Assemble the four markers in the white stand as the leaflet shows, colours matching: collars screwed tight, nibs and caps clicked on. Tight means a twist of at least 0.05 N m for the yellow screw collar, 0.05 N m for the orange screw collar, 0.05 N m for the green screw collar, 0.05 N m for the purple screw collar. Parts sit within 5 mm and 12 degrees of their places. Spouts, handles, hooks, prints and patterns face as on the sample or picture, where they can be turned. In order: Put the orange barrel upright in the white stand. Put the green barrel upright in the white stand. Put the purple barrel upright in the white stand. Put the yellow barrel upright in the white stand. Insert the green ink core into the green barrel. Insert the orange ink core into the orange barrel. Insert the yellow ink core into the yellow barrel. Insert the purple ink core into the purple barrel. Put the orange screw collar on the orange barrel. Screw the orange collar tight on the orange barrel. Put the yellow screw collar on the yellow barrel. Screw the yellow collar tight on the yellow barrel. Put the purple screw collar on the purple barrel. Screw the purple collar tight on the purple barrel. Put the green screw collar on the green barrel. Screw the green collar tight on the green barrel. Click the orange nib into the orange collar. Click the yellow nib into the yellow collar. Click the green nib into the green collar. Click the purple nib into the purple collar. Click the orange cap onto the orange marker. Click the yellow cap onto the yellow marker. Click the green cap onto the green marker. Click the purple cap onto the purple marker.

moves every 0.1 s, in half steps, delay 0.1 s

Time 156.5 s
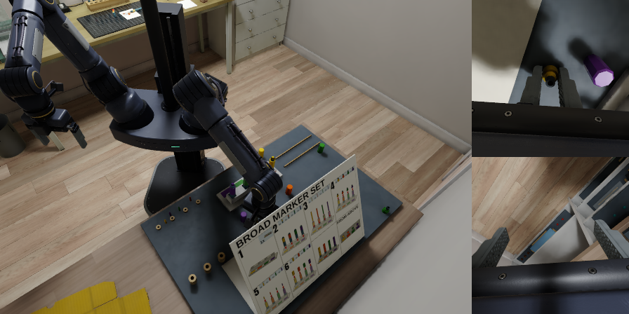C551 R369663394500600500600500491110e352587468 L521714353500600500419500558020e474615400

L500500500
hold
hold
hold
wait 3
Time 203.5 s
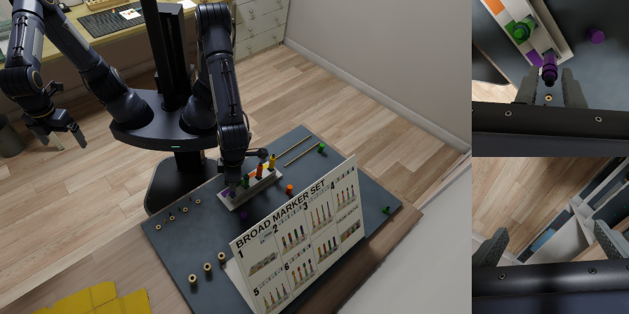C551 R369663394500600500600500491110e352587468 L499690375500600500522500402029e482588438

L498498501499380498500e446504485
L499498502500384500500
L501500502500384500500e442510479
L501500502500382500500
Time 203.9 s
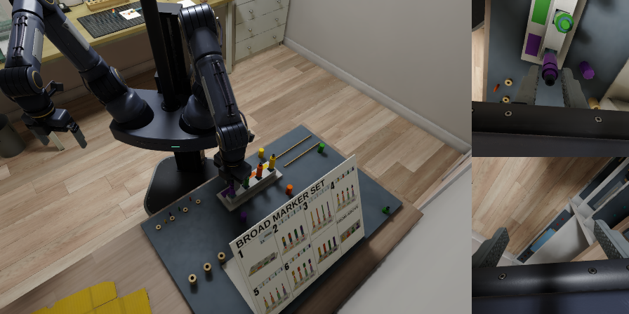C551 R369663394500600500600500491110e352587468 L499689375500600500588500453029e471589435

L501498502500384500500
L501498502500380500500e436524475
L501500502500382500500
L501500502500382500500
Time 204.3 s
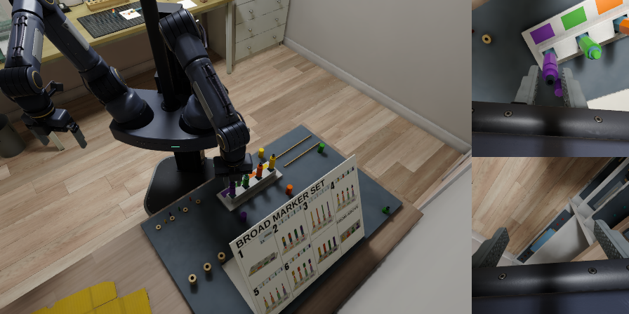C551 R369663394500600500600500491110e352587468 L499689375500600500593500537029e458594430

L501498502500384500500e441534469
L501498502500380500500
L501500502500382500500
L501500504500380500500e449546467
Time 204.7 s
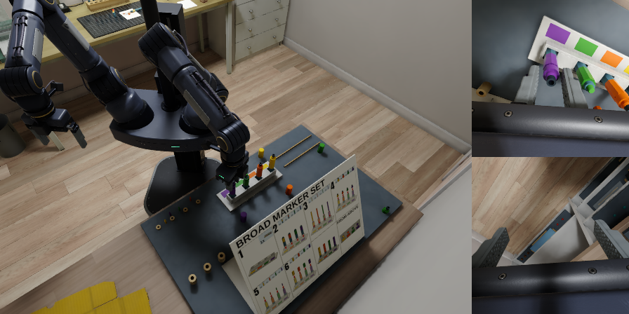C551 R369663394500600500600500491110e352587468 L499689375500600501534499594029e446601424

L501500504500382500500
L499500502500384500500
L501500502500382500500e462548469
L501498502500384500500
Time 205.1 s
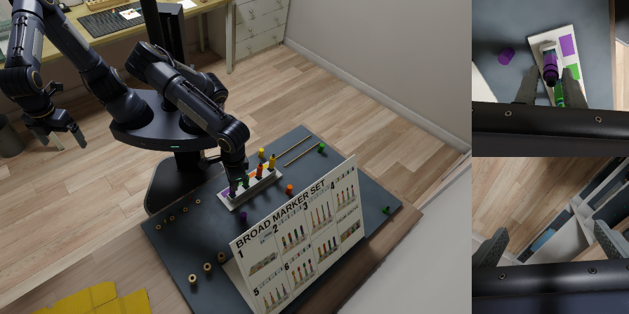C551 R369663394500600500600500491110e352587468 L499689375500600501452499588029e437611418

L501498502500382500500e469552472
L501500502500380500500
L501500502500384500500
L501500502500382500500e480548475
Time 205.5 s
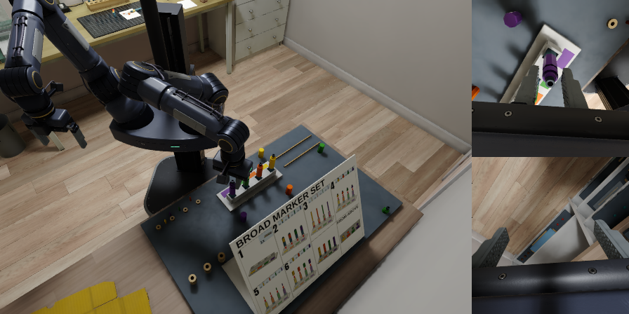C551 R369663394500600500600500491110e352587468 L499689375500600501405499531029e432619414

L501500502500392500500
L501500502500410500500
L501498504500438500497e493526490
L501498502500472500500
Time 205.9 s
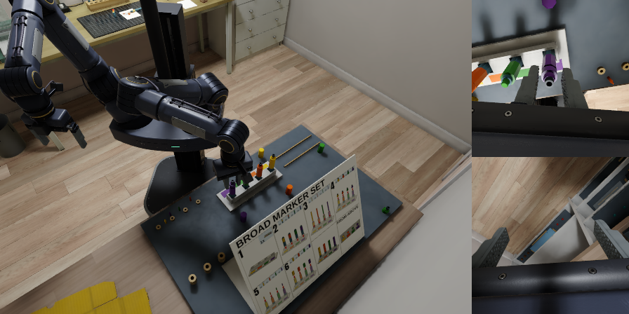C551 R369663394500600500600500491110e352587468 L499690375499600500413500452029e429629409

hold
hold
L501500504500500500497
hold
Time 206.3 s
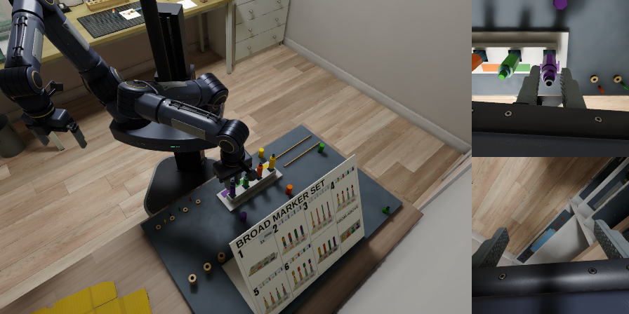C551 R369663394500600500600500491110e352587468 L499689375500600500416500445023e429630409

L501498502500500500497
hold
L501498502498500501497
hold
